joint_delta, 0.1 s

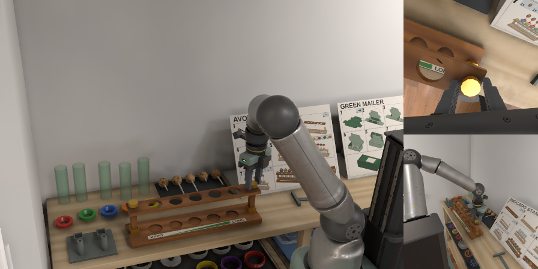R joints 0 34 -90 129 -140 -58 -50, 143 -339 136, -1 0 -100, -90 -43 0, 38. Torso joints 459. Base. Camera 765 865 985, -30 -84 -45, -95 33 3

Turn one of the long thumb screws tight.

R502430537503436547294500 T501 B500500500
